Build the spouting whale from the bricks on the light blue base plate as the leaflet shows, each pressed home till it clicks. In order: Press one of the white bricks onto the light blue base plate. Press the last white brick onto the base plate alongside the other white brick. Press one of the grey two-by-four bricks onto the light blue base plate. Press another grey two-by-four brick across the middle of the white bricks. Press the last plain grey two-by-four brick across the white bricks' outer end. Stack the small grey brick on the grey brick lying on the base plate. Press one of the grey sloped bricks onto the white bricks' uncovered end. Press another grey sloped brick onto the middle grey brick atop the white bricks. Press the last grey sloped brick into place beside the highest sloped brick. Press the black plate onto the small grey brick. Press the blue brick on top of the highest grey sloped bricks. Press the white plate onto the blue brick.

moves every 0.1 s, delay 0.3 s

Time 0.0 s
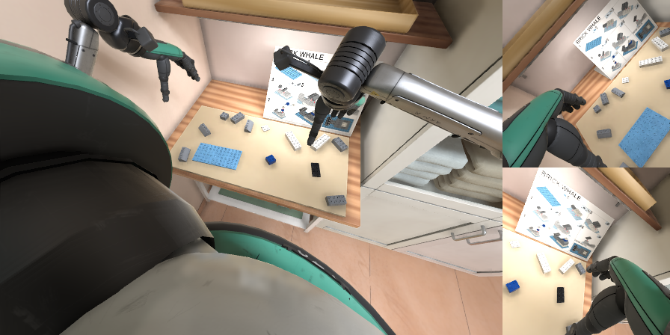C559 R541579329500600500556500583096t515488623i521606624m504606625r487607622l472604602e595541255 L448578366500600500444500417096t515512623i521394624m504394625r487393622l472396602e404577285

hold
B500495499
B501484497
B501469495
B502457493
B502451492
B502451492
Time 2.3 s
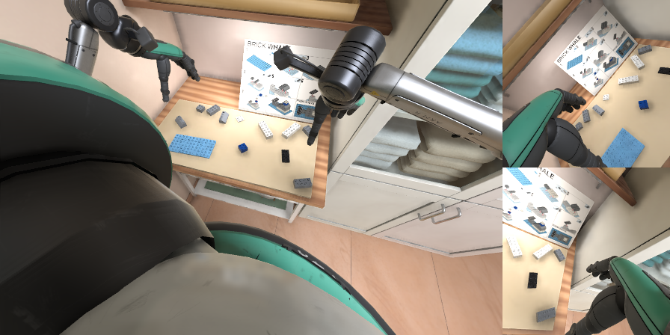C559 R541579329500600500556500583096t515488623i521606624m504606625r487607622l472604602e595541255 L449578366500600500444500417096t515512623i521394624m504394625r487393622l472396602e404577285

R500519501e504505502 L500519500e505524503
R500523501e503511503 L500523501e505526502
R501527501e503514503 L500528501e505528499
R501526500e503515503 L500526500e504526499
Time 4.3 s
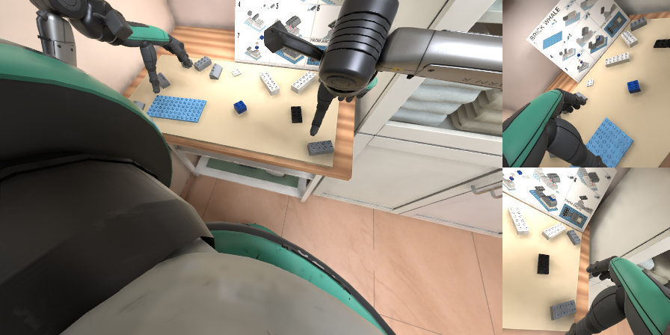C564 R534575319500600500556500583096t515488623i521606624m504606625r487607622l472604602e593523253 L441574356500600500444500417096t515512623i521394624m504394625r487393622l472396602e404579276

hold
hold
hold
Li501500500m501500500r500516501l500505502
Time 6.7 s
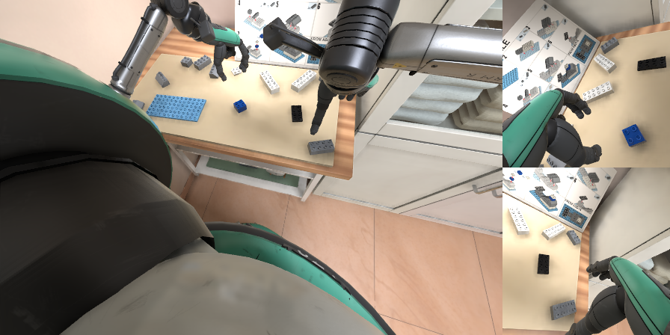C564 R534575319500600500556500583096t515488623i521606624m504606625r487607622l472604602e593523253 L481589374499600500419499442049t515484624i523421625m506419625r490460565l479461559e410572301

L540519518501510499500t500501500
L529519513501507499500
L517517507501504500500
L508511503501502500500
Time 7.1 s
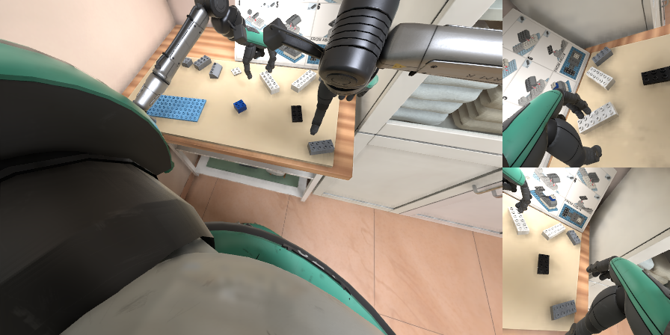C564 R534575319500600500556500583096t515488623i521606624m504606625r487607622l472604602e593523253 L500597383499600500410499456053t515487624i524419626m506419625r490460566l479461560e425572312

hold
L500501500
hold
L500500500t500498500i500502500m500502500
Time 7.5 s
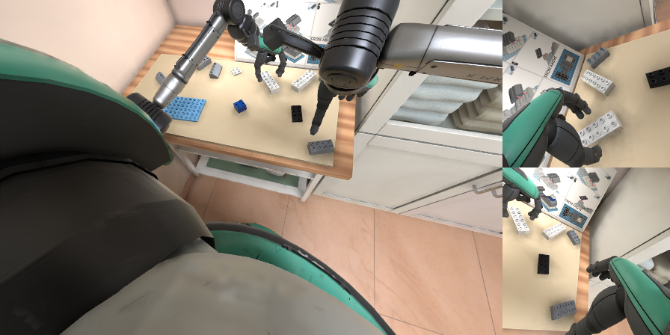C564 R534575319500600500556500583096t515488623i521606624m504606625r487607622l472604602e593523253 L507603386499600500408499461054t515488624i524419626m506419625r490460566l479461560e434573315

L500502501t500495500i500505500m500505500
L500506502t500495500
L500509501500499500500t500495500i500505500m500505500
L500510500t500496500i500505500m500505500
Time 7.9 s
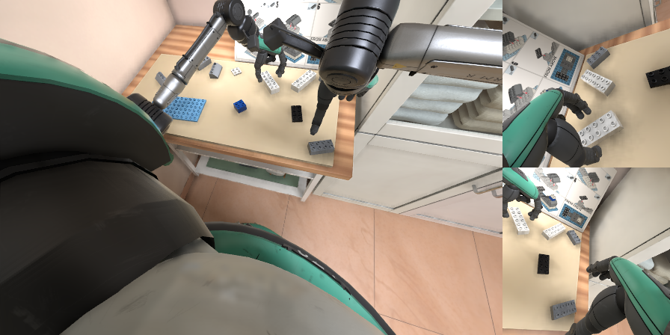C564 R534575319500600500556500583096t515488623i521606624m504606625r487607622l472604602e593523253 L507603386499600501408500461052t515487624i524420626m506420625r490460566l479461560e434574315

L500508500t500496500i500506500m500505500
Lt500496500i500506500m500505500
L500500500t500496500i500506500m500505500
Lt500496500i500506500m500505500
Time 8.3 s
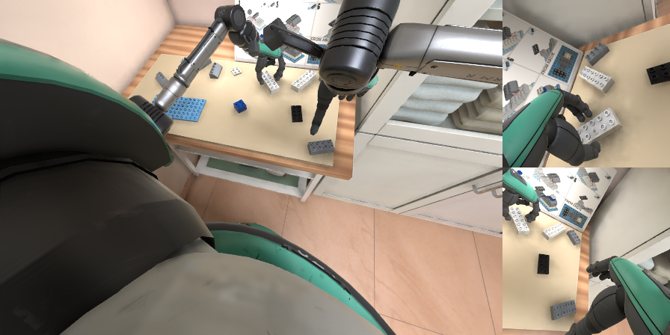C564 R534575319500600500556500583096t515488623i521606624m504606625r487607622l472604602e593523253 L507607387499600500408500460039t515481624i524427626m506426625r490460566l479461560e434574314

Lt500496500i500506500m500505500
Lt500501500i500501500m500505500
Lt500496499i500504499m500502499
Lt502478494i498511496m500508496r500500498l500500498
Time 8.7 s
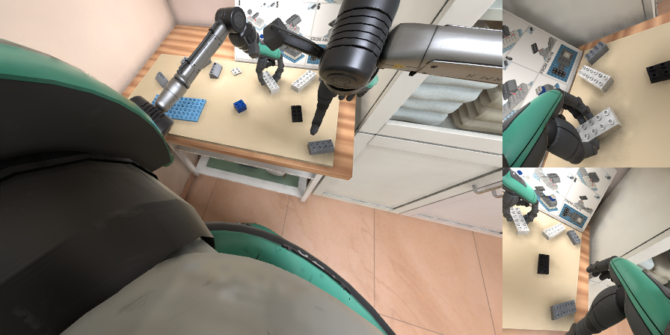C564 R534575319500600500556500583096t515488623i521606624m504606625r487607622l472604602e593523253 L507608387499600500408500460030t515478624i524433626m506432625r490460566l479461560e434575314

L500496500t504463487i497518494m500514493r500500497
L500492500t505458482i497521492m499518492r500500497l501500497
L500487500r500500497
L500484499i497522492m499519492r500500497l501499498
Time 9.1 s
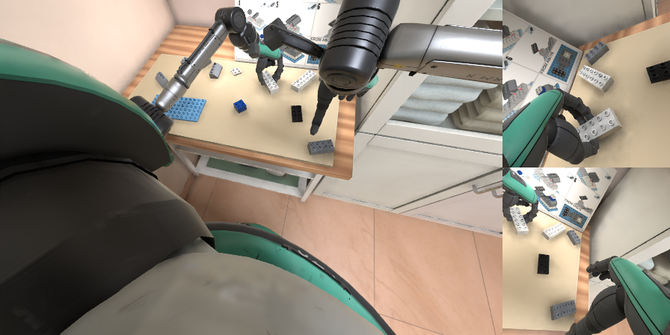C564 R534575319500600500556500583096t515488623i521606624m504606625r487607622l472604602e593523253 L507607387499600500408500460027t515477624i524436625m506435625r490460565l479461558e434575314

L499487499r500500497l500500498
Li496523491r500500497l500500498
L500499500
Lr500499497l500499498
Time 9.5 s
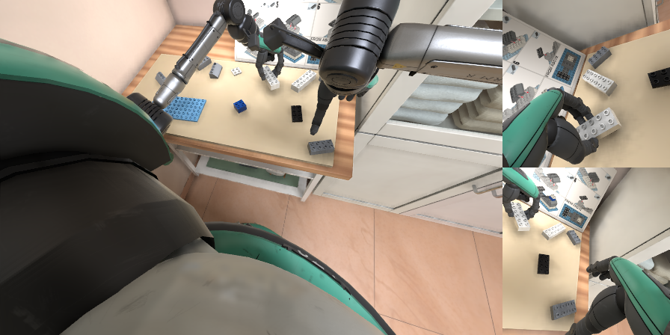C564 R534575319500600500556500583096t515488623i521606624m504606625r487607622l472604602e593523253 L507602387499600501408500460025t515475624i524435626m506434625r490460561l479460556e434573315

hold
hold
L492493498500497499500r499499499l500499498
L482487495500494499500
L469488491499489500500
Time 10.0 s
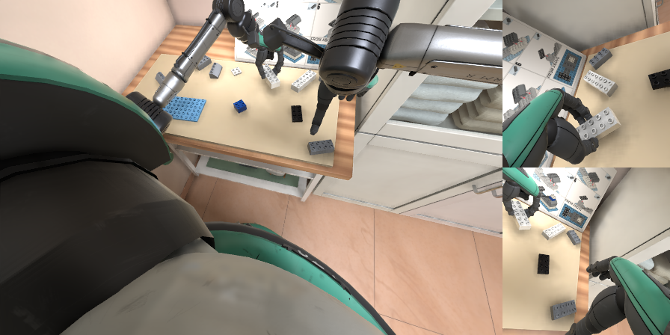C564 R534575319500600500556500583096t515488623i521606624m504606625r487607622l472604602e593523253 L507602387499600501408500460025t515475624i522435626m506435625r490459558l479460553e434573315

L460494488499485500500t504461483r500499499
L454498487499483499500
L452499487499483499500e463501471
L453500487499482500500e469502469
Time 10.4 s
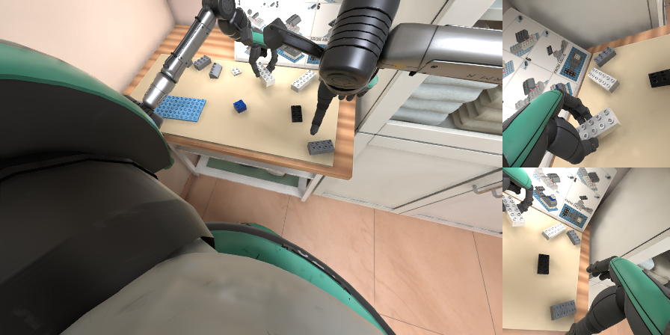C564 R534575319500600500556500583096t515488623i521606624m504606625r487607622l472604602e593523253 L500598385500600500412500452025t515475624i522435626m506435625r490458557l478459551e427573313

L453500487499482500500e474504468
L453500487500483500500
L452501487500483500500
L452500487499482500500
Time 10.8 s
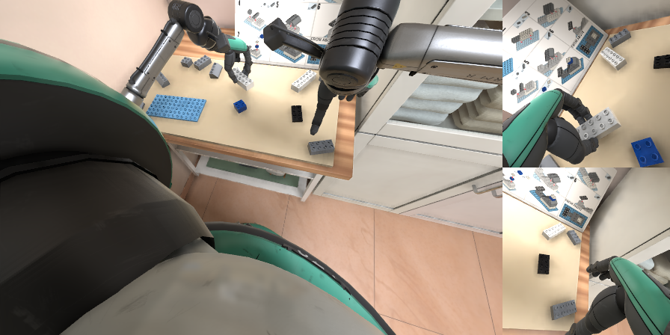C564 R534576319500600500556500583096t515488623i521606624m504606625r487607622l472604602e594523253 L480597379502600500427501432025t515475624i522435626m506435625r490458556l478459551e412573301

L452500487499482500500
L453501487499482500500
L454502488499483500500
L458505489499484500500
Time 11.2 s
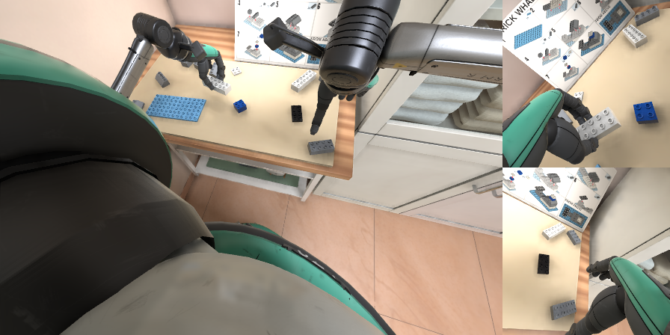C564 R534575319500600500556500583096t515488623i521606624m504606625r487607622l472604602e593523253 L460597374502600501446502416025t515475624i522435626m506435625r490458556l478459551e404576286

L463509490499486500500
L475513493500491500500
L486514496500495500500
L494509499t503461483i499523491r500499499
